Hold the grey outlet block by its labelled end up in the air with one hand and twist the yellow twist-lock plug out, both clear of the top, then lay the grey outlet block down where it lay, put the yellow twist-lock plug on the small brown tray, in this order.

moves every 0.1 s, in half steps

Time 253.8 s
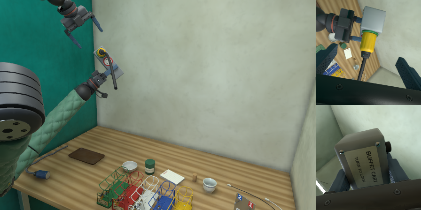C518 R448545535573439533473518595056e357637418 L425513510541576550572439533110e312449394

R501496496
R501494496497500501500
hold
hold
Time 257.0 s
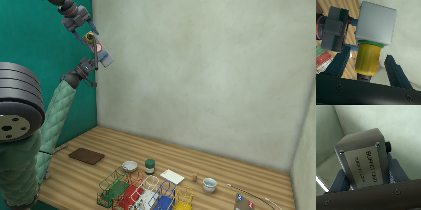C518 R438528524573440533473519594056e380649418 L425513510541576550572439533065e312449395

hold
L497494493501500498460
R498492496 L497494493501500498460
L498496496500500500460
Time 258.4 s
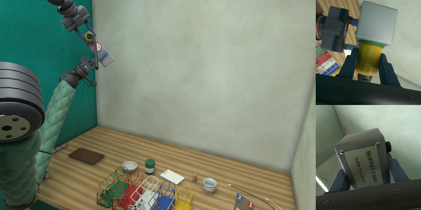C518 R438528524573440533473519594056e379649418 L425513510542576550572439533037e312449395

hold
R498494496
hold
R498494496
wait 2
R496498499496502502500
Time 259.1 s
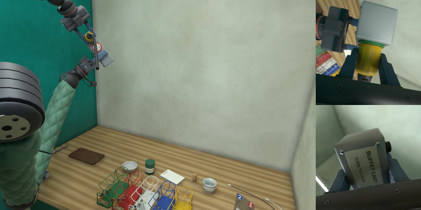C518 R438528524573440533473519594056e379649418 L425513510541576550572439533037e312449395

R492500502493504507500
R487506498489506517500
R482512495485508526500
R477514492483510532500
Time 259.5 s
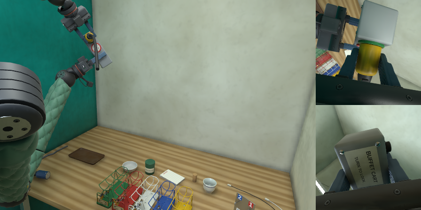C518 R436530524579449533472519594056e368644417 L425513511541576550573440533037e312449395

R476514493482510531500e420450505
R479512498481510526500e462468513
R483510503481508518500e488480518
R488508507480506513500e493484517
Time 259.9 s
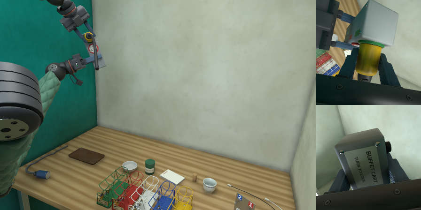C518 R432533523589468532472518594056e358637418 L424513511541576550572439533037e312450395

R488506507479506510500e492484516
R488502504480506508500e492484516
R486502503481506507500e493484514
R490498501483504503500e495488511
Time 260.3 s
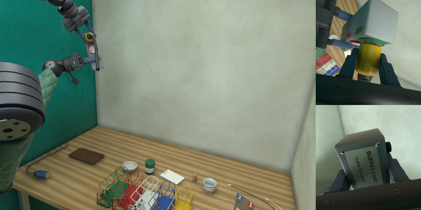C518 R430534523592476532473521594056e358636419 L424513512540576551573440532037e313449395

R493498503e495490511
Re493490510
hold
R496500509
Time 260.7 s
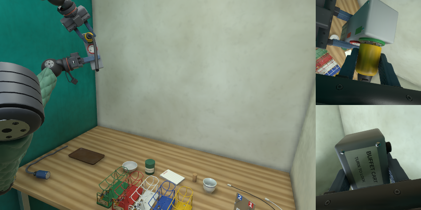C518 R430534523592477532472521594056e358636420 L424513512540576550573440532037e313449395

R491504528
R485508552488504497500
R485520574489504498500
R491530578501504503500
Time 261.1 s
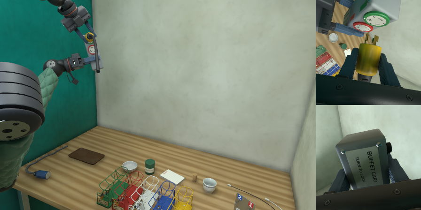C518 R428537533592478531475526593056e359634424 L425513510541576550572439533037e312449395

R509550559510510514500
R527566535515516524500
R538572515516518530500
R539574514517520533500
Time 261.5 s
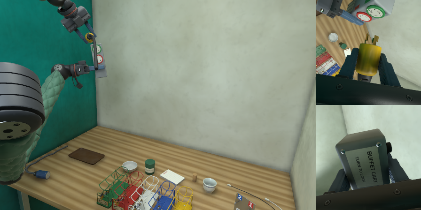C518 R433550543597489521481514597056e362631430 L425513511541576550572439533037e312449395

R537574513515520532500
R535574516516520530500
R534574518516518530500
R534576518515518532500
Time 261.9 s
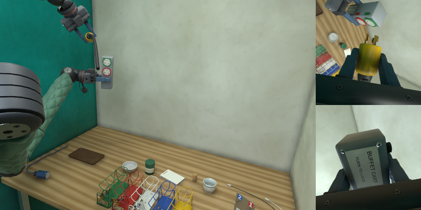C518 R440567546599509506494500600056e362626436 L425513510541576550572439532037e312449394

R534576518515518532500
R534576518515520532500
R532576517515520532500
R532576517515520532500
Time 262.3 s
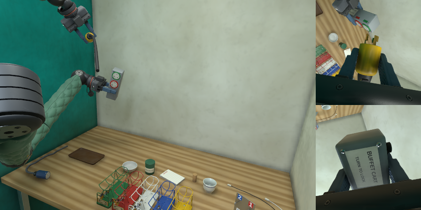C518 R448584551595531495509489599056e363620443 L425513511541576550572439533037e312449394

R532574517516518530500
R533574519516518530500
R530576520515518532500
R530574520515520532500e534470542
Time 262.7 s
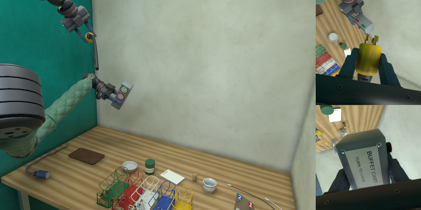C518 R454601556585551487525482595056e366613450 L425513510541576550572439533037e312449394

R530574520516520530500
R530574520516520530500
R529572522516518530500 L499494494
R529572522517518533500
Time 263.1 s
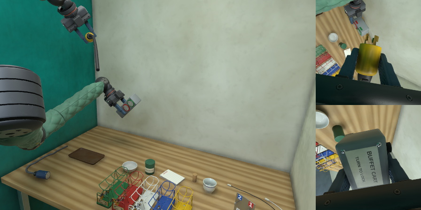C518 R461618561569570483543479588056e372608457 L425513511541576550572439533037e312449394

R527570520516518530500
R527570520516520530500
R528572523516520530500
R528568523516518530500
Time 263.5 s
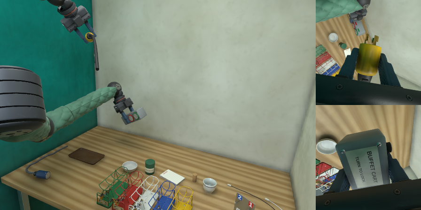C518 R467634566549585483559481578056e379602464 L425513510541576550572439533037e312449394

R528570523516518530500
R528568523516518530500
R527566520516520530500e577484532
R523564520516518530500
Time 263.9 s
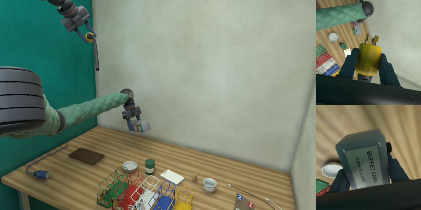C518 R473650571527595488573487567056e389598470 L425513511541576550572439533037e312449394

R519564518514518529500
R516566515514516526500
R512582511512514522500
R507594507509510516500
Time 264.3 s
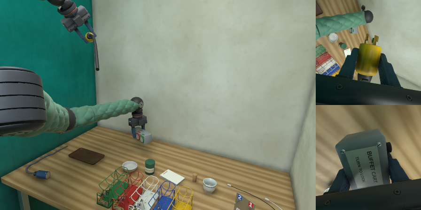C518 R476666575507600496582496557056e399597473 L425513510541576550572439533037e311449394

R504594501507508512500
R499580497505506511500
R498554496503504507500
R499528494502502501500e548518496
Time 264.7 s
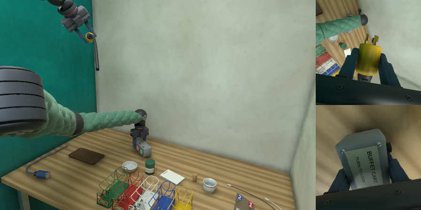C518 R477685576499600499585501553056e407601472 L425513511541576550572439533037e311449394

R501508496
R501504496501500498529
hold
hold
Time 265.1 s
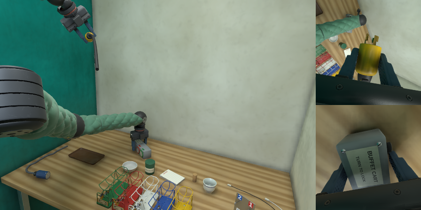C518 R477687576500600500585500552084e408603471 L425513510541576550572439532037e311449394

hold
hold
R501496496
hold
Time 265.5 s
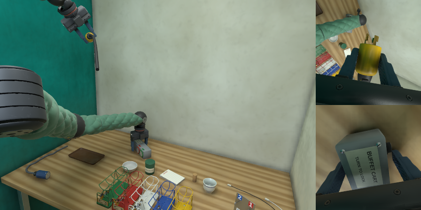C518 R477687576500600500585500553085e409603471 L425513510541576550572439533037e311449394

hold
hold
R499470497
R499442497
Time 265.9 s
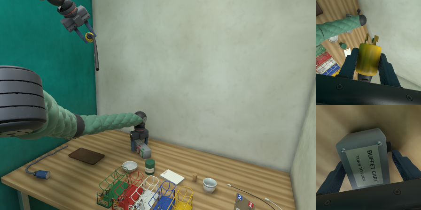C518 R477686576500600500585500553085e408602471 L425513510541576550572439533037e311449394

R498410496
R494390494
R491384489500502493500
R485390483503504485500e453484498
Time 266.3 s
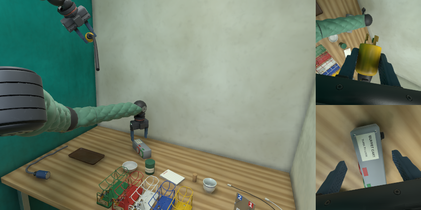C518 R476666575501600501585498552085e398595473 L425513510541576550572439533037e311449394

R476404475505506474500e434506480
R472412470508508467500
R467414466508508462500
R467414463508508459500
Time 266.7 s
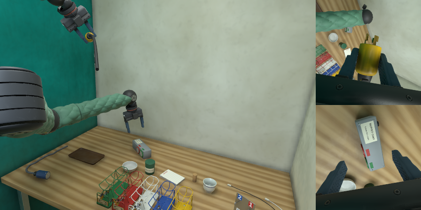C518 R471648570522597505585478547085e379597467 L425513510541576550572439533037e312449394

R466414461508510459500
R464414460508510459500e441534451
R464414460508510462500e450536452
R466414461508510462500
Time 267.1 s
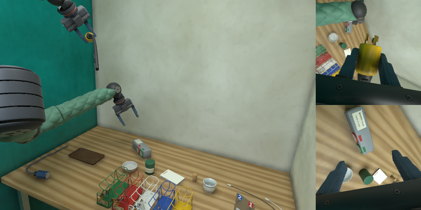C518 R464630562548587509579453540085e364603456 L425513510541576550572439533037e312449394

R466414461508510462500
R463412461508510459500
R463412461508510459500
R463410461508510459500
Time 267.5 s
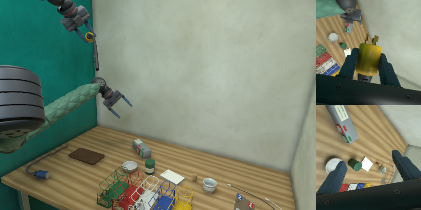C518 R456613555570571510565431531085e354609445 L425513510541576550572439533037e312449394

R464410460508510462500
R463412458508508462500
R460408459509508461500
R460408459509510458500e509542468
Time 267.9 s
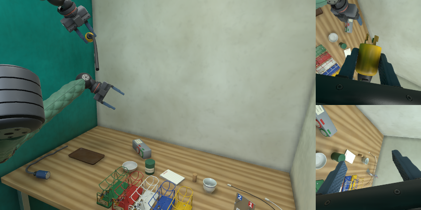C518 R449595547586550509547415523085e350615437 L425513510541576550572439533037e312449394

R460408459508510459500
R461410457509510461500
R460410459509510461500
R458408458509510461500
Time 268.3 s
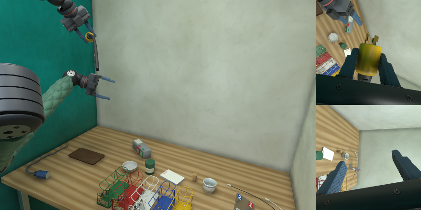C518 R441577539597524505523404514085e351622430 L425513510541576550572439533037e312449395

R458408458509510461500
R458406458508510459500
R456406458508510459500
R454406457509510461500
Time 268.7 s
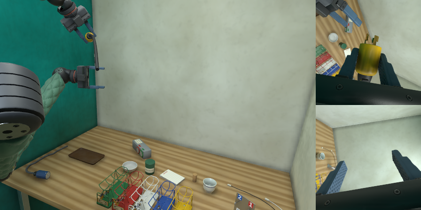C518 R432559531600497499498400508085e355628427 L425513510541576550572439533037e312449395

R454406457509510461500
R455408456509510461500
R452410456508510459500
R452408456509510461500e545516515
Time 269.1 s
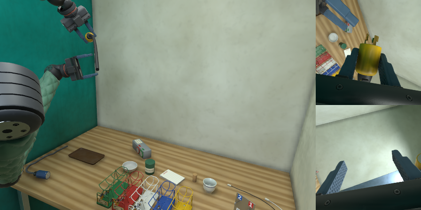C518 R423541523595471492472404503085e362633428 L425513510541576550572439533037e312449395

R452408456509510461500e546512521
R453412459508510462500e551512524
R458426465508508467500e549510523
R468442472506506473500e539504521
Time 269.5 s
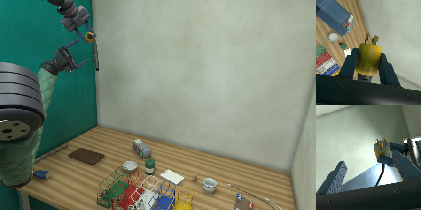C518 R414524515585450484449414500085e370636431 L425513510541576550572439533037e312449395

R481464482504504483500e526502515
hold
hold
hold
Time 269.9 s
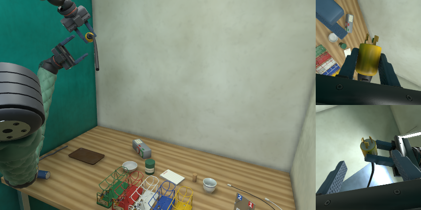C518 R411520514581444481443418499085e373636432 L425513510541576550572439533037e312449395

R518480491500502500473
R539464485
R554456480501504498500
R555456482
